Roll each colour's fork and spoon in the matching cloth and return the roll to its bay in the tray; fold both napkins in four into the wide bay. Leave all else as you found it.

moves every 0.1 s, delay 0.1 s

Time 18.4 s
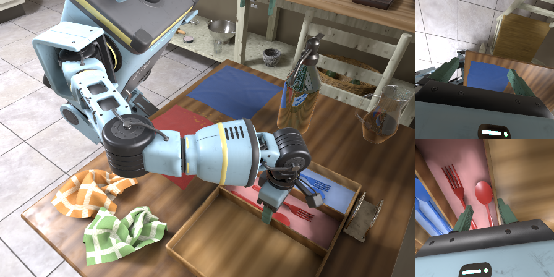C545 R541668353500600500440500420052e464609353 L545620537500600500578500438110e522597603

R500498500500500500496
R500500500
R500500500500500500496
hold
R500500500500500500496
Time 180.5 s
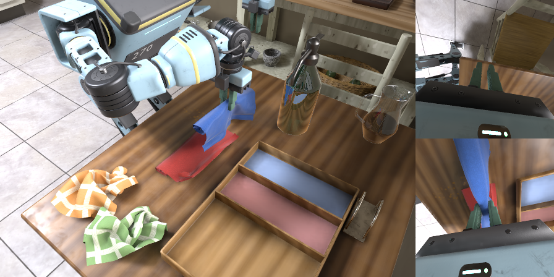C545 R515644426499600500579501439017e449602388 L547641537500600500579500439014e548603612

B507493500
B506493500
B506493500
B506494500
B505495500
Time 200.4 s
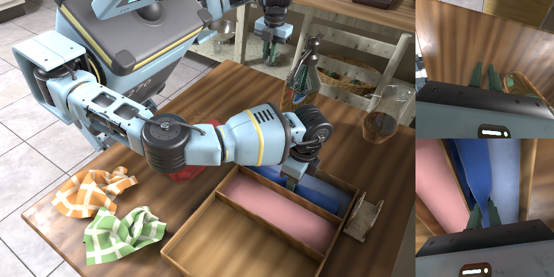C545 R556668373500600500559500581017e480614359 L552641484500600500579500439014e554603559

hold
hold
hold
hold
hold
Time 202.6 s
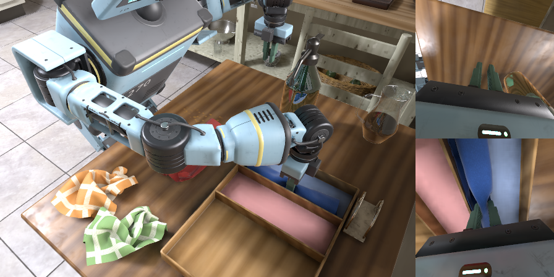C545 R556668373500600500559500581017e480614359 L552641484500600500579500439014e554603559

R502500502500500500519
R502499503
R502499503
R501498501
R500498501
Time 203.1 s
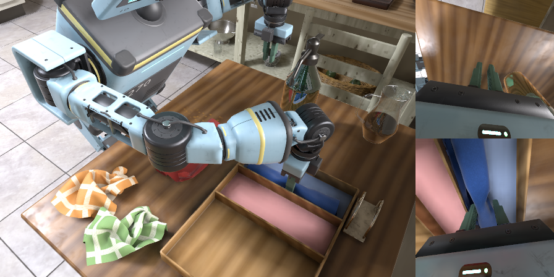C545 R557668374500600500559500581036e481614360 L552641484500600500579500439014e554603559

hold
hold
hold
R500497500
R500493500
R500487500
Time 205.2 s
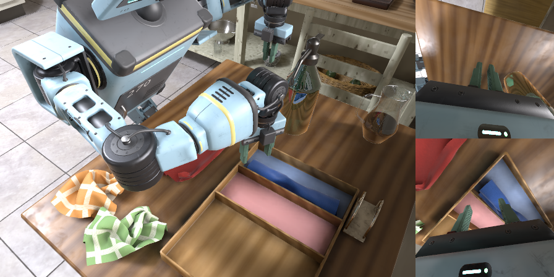C545 R530653386500600499593500536060e467608344 L552641484500600500579500439014e554603559

R476499511501515501500
R476500512500516501504
R476500512500516500500
R476500511500515500500
R476500512500515500500e493499495
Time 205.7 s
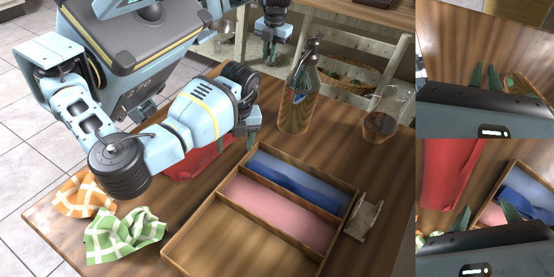C545 R517652392501600500600499507068e462609340 L552641484500600500579500439014e554603559

R476501513500515501500e494496496
R477501514501515501500
R479501514501515500503
R479501515500515500500
R479501515500516500500
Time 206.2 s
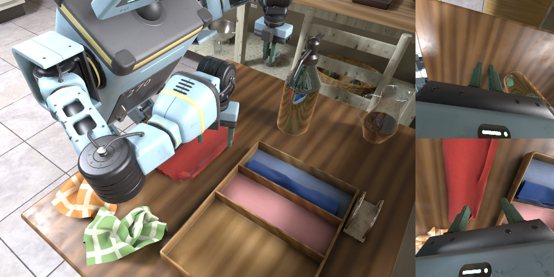C545 R504653399500600500598500478071e459608338 L552641484500600500579500439014e554603559

R479501515500516500500
R478501515500515500500
R478501515500515500500
R479501514500515500500
R482504513501513501500
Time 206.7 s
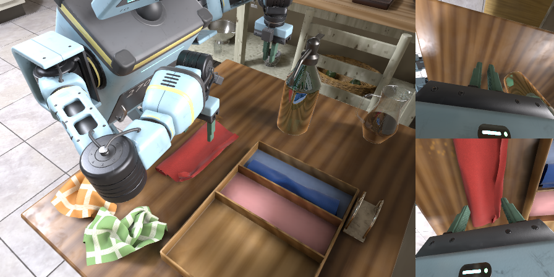C545 R492653408501600500587499450071e459608338 L552641484500600500579500439014e554603559

R486509510501511501500e503500503
R492514506500507500500e502505501
R497516502e500509500
R499513500
R500508500
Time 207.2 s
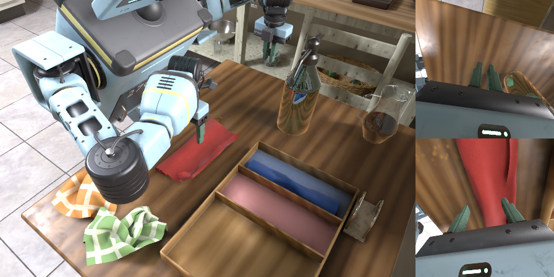C545 R487660411500600500579500439071e460610339 L552640484500600500579500439014e554603559

R500504500
hold
hold
R500501500
R500502500
R500503500
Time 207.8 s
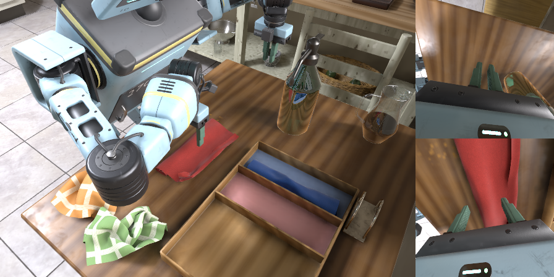C545 R487661411500600500579500439071e460612339 L552641484500600500579500439014e554603559

R500505500
R500507500
R501509500
R501510500
R500510500
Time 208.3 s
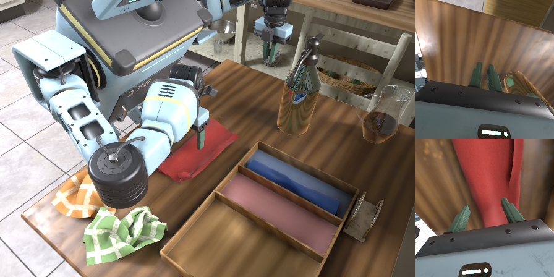C545 R487665411500600500579500439071e460614339 L552641484500600500579500439014e554603559

R500510500
R501509500
R501507500
R500506500
R500504500
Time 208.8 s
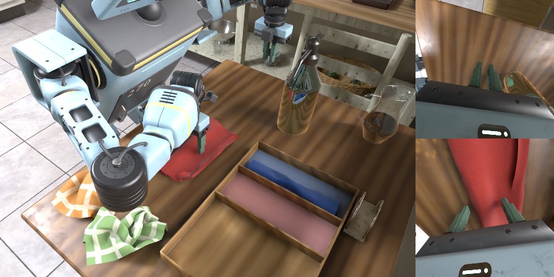C545 R487670411500600500579500439071e460617339 L552641484500600500579500439014e554603559

R500502500
hold
hold
R500500500500500500491
hold
hold
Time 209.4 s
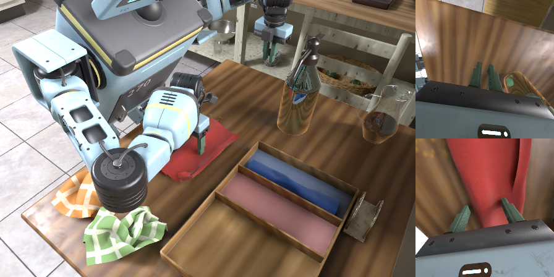C545 R487671411500600500579500439064e460618339 L552641484500600500579500439014e554603559

hold
R500500500500500500491
hold
R500500500500500500492
hold
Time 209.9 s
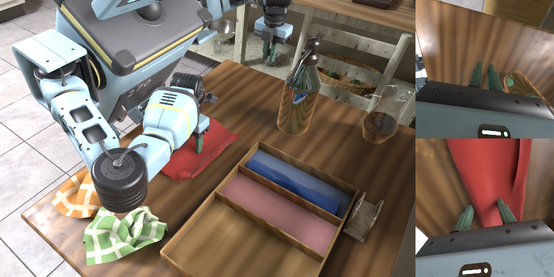C545 R487671411500600500579500439053e460618339 L552641484500600500579500439014e554603559

R500500500500500500490
R501500500500500500490
hold
R500500500
R500500500500500500490
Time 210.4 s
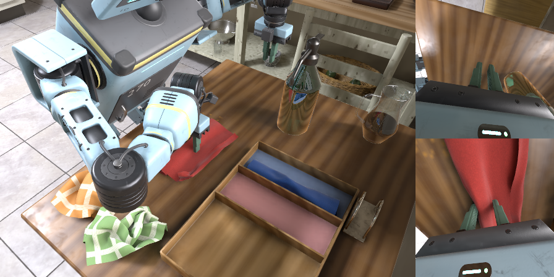C545 R487671411500600500579500439035e460618339 L552641484500600500579500439014e554603559

R500500500500500500490
hold
R500500500500500500503
hold
hold
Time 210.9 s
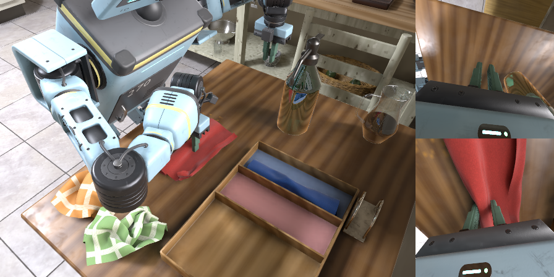C545 R487671411500600500579500439028e460618339 L552641484500600500579500439014e554603559

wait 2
R500500500500500500497
hold
R500500500500500500497
R500500500500500500497
hold
R500500500500500500497
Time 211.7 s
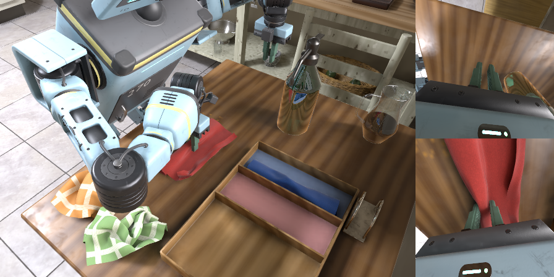C545 R487671411500600500579500439022e460618339 L552641484500600500579500439014e554603559

hold
R500500500500500500497
hold
R500500500500500500497
hold
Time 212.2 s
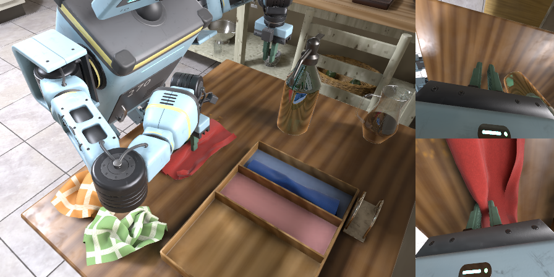C545 R487671411500600500579500439017e460618339 L552641484500600500579500439014e554603559

hold
hold
hold
hold
hold
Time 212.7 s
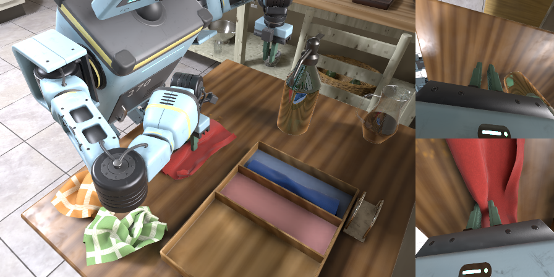C545 R487671411500600500579500439017e460618339 L552641484500600500579500439014e554603559

hold
hold
hold
hold
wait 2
R500498500
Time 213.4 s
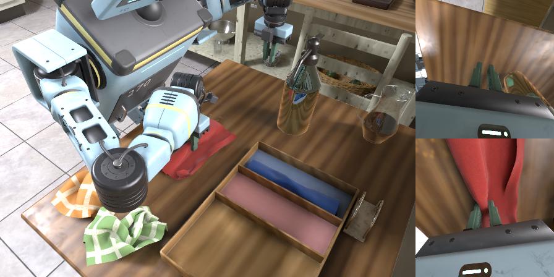C545 R487671411500600500579500439017e460618339 L552641484500600500579500439014e554603559

R500495500
R501490500
R502486499
R502481498
R502476498
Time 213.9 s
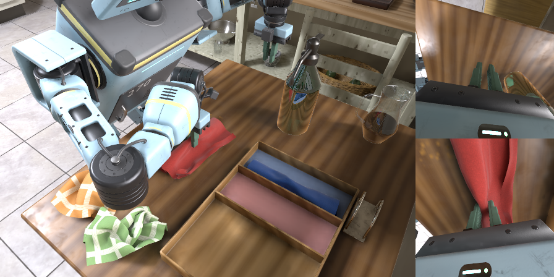C545 R488666411500600500579500439017e460615339 L552641484500600500579500439014e554603559

R503474498
R503474497
R503474496
R504474495e497481498
R505477493
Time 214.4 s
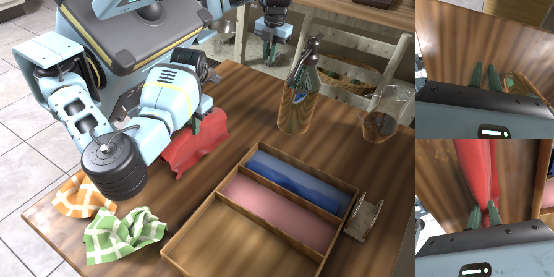C545 R489651409500600500579500439017e460607338 L552641484500600500579500439014e554603559

R505481491500498500500
R506487487500493500500
R507493483500488500500
R508497479500486501500
R509499478500486501500
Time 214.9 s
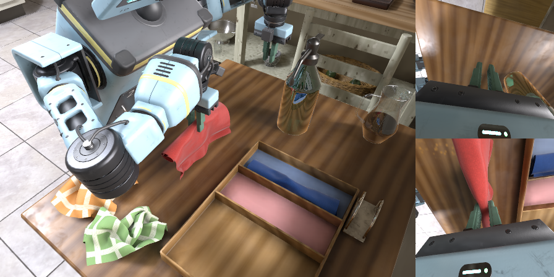C545 R493643402500600500586500450017e456602336 L552641484500600500579500439014e554603559

R509500478500486500500
R509500477500486500500e486495493
R509500477500486500500e485489493
R509500477499486499500e487493494
R509500478500486500500e490500495
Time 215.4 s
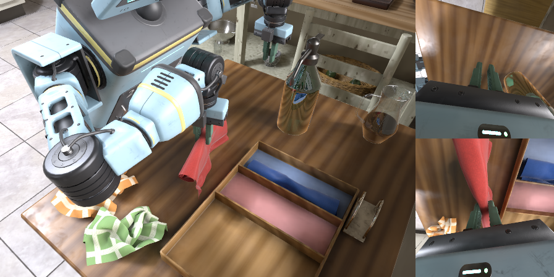C545 R498643390500600500597501475017e449602332 L552641484500600500579500439014e554603559

R509499478500486500500e492504496
R509499478500486500500
R508500477500486500500
R508500477499486500500
R509500478499486500500
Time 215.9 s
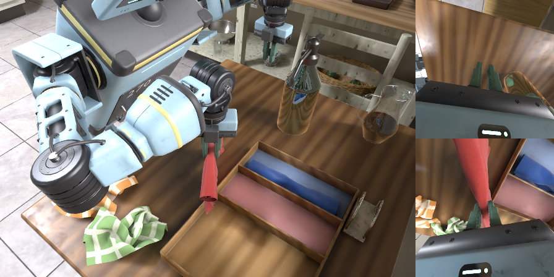C545 R503643377499600500600501501017e444603330 L552641484500600500579500439014e554603559

R509500478500486500500
R509500477500486500500
R509499477500486500500
R509499478500486500500
R510500478500486500500
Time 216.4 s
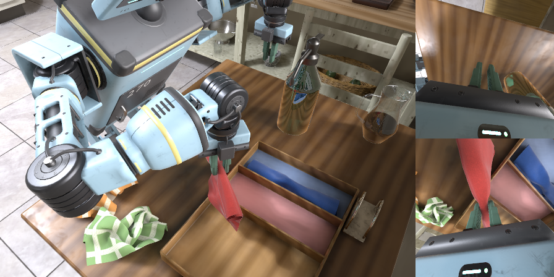C545 R508643365499600500596501528017e442605329 L552641484500600500579500439014e554603559

R510500478500486500500
R511500478500486500500e502497501
R513501477500487500500
R514501477500487499500
R513502478500486500500
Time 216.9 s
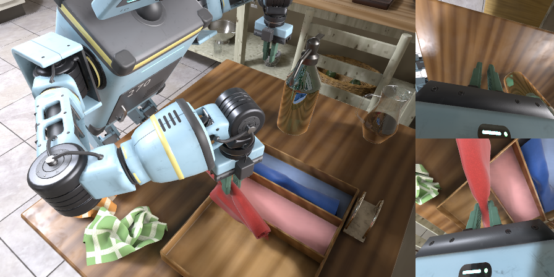C545 R515643352499600500585500552017e443604329 L552641484500600500579500439014e554603559

R513501477499486500500
R513501477499486500500
R513501478500487500500
R512501479500488500500
R510501482500489499500
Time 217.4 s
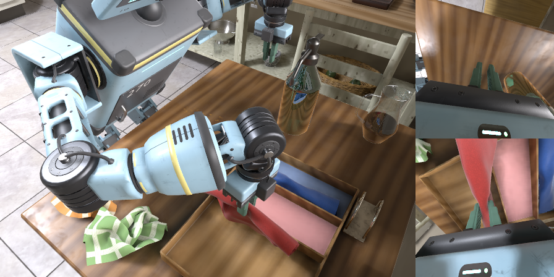C545 R522644340499600500569500572017e447605331 L552641484500600500579500439014e554603559

R508500486500491499500
R505500490499494500500
R504500494499496500500
hold
hold
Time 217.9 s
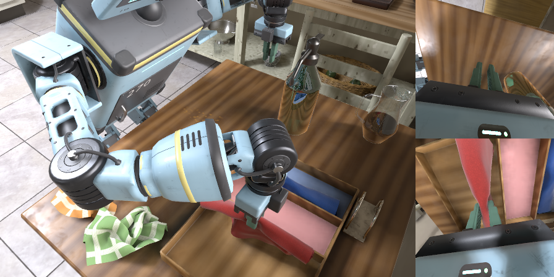C545 R526644334500600500559500581017e450605332 L552641484500600500579500439014e554603559

hold
hold
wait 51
R500501500
R501502500
R502505501
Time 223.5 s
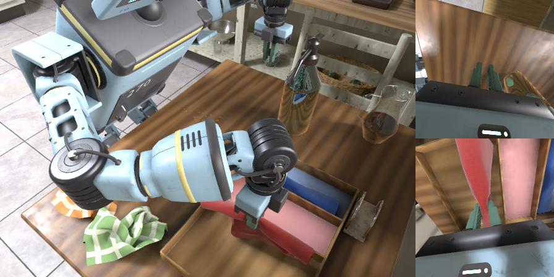C545 R526644334500600499559500581017e450605332 L552641484500600500579500439014e554603559

R503508503
R504510503
R504512504e502502501
R505513504
R506512505
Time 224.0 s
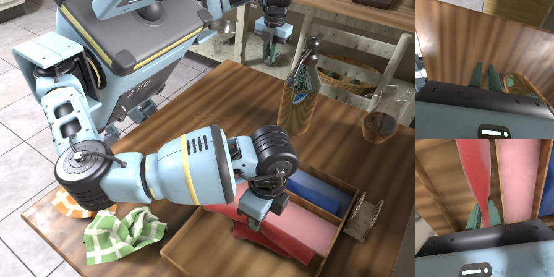C545 R527650335500600499559501581017e451606333 L552641484500600500579500439014e554603559

R507510507
R507508509
R507507510
R508507510
R509505511
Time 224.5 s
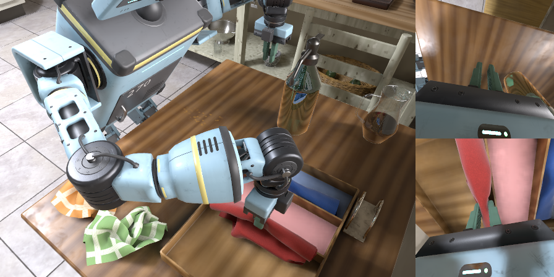C545 R531655340500600499559500581017e454609335 L552641484500600500579500439014e554603559

R509503512
R509502512
R509501512
R510501512
R510501511
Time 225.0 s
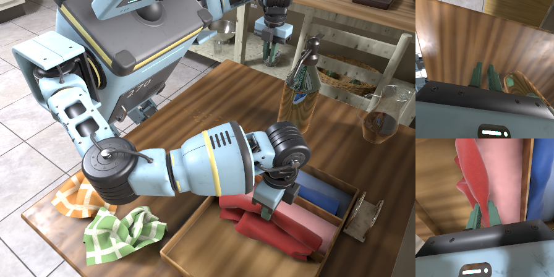C545 R536656346500600500559500581017e460610338 L552641484500600500579500439014e554603559

R509502511
R508503511
R506507508
R504511506
R503514504e502503502
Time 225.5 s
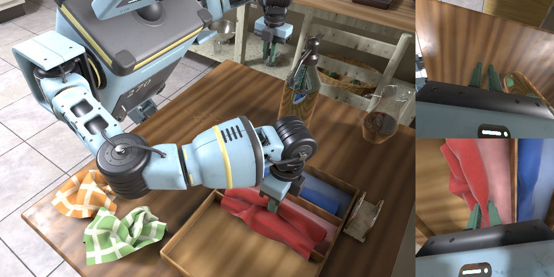C545 R541659352500600500559500581017e464611342 L552641484500600500579500439014e554603559

R503514503
R501513502
R500513500500499500500
R499511498
R498509498
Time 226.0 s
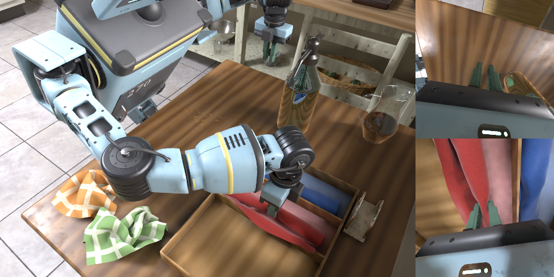C545 R541666353500600500559500581017e465614343 L552641484500600500579500439014e554603559

R498505498
R499503498
R499502499
hold
hold
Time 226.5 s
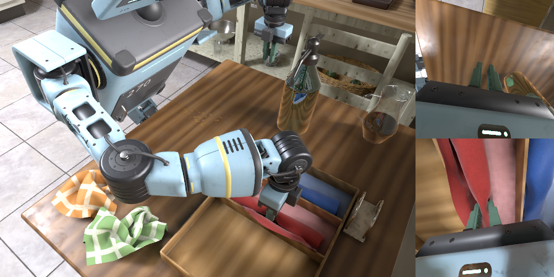C545 R541668352500600500558500581017e464615342 L552641484500600500579500439014e554603559

hold
hold
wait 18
R501501501
R502501502
R503501503
